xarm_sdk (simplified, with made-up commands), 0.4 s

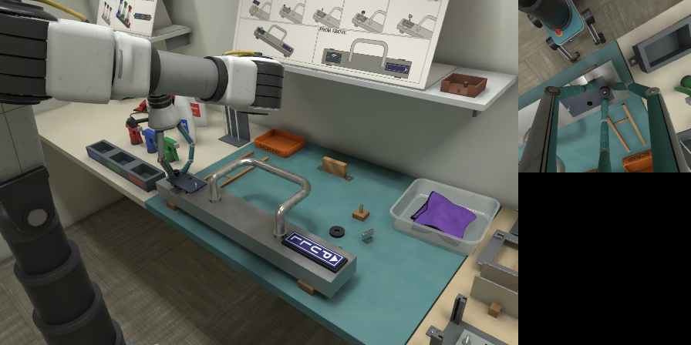R 407 98 91, 0 0 -100, 87 50 0, 33, tips 0 -23 200, 19 12 200, -20 11 199. Base. Camera -146 -763 672, 61 59 -52, 66 -75 -8
arm.set_servo_cartesian([407.1, 98.2, 91.5, 179.8, 0.2, 119.9])
arm.set_gripper_position(158)
arm.move_thumb(0.0, -22.9, 199.5)
arm.move_index(19.3, 11.6, 199.7)
arm.move_middle(-19.6, 11.2, 199.4)
base.move(0.0, 0.0, 0.0)

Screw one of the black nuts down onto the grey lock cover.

arm.set_servo_cartesian([407.0, 98.3, 91.3, 179.9, -0.1, 177.6])
arm.set_gripper_position(159)
arm.move_thumb(0.0, -22.1, 199.6)
arm.move_index(19.3, 11.7, 199.8)
arm.move_middle(-19.6, 11.3, 199.4)
base.move(0.0, 0.1, 0.0)
